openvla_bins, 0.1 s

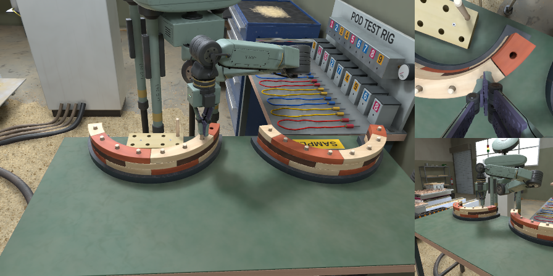R -16 -28 964, -4 82 56, 92 -19 35, 0. Base. Camera 636, 4 -82 -58

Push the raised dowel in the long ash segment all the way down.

128 128 128 128 128 128 0 128 128 128
